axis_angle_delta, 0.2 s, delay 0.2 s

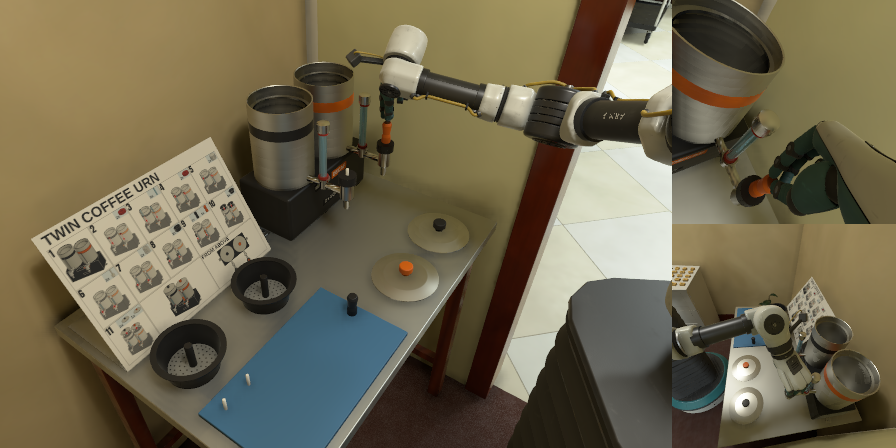R 369 -738 275, 0 0 -100, 6 -100 0, 0, tips 15 39 124, 24 52 126, 7 51 125, -10 40 66, -21 40 60. Base. Camera 419 346 833, 5 -77 -64, -100 -7 1

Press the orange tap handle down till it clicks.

position: 0.0 0.0 -1.1; thumb: 0.1 0.9 -0.2; index: -0.2 -0.6 -0.1; middle: -0.1 -0.4 -0.2; ring: 0.0 0.0 -0.2; little: 0.0 0.0 0.0
base: 0.0 0.0 0.0
